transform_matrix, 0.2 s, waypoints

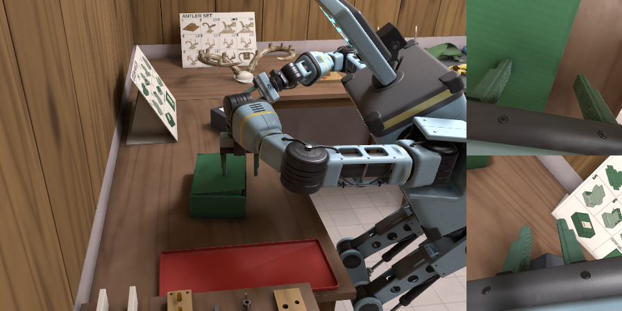R 530 -331 161, 85 34 -39, 52 -47 72, 33. L 540 66 103, -3 0 -100, -100 0 3, 80. Base. Camera 550 1204 791, 1 -87 -49, -100 -1 1
right matrix: -0.061 0.516 0.854 0.530 0.815 -0.468 0.341 -0.331 0.576 0.717 -0.392 0.161; gripper: 0.033
left matrix: -0.003 -0.999 -0.035 0.540 -1.000 0.003 -0.002 0.066 0.002 0.035 -0.999 0.103; gripper: 0.080
base: 0.000 0.000 0.000

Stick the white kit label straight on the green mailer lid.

right matrix: -0.147 0.535 0.832 0.519 0.856 -0.352 0.378 -0.358 0.495 0.768 -0.407 0.157
left matrix: -0.003 -0.998 -0.058 0.538 -1.000 0.003 0.000 0.066 0.000 0.058 -0.998 0.097
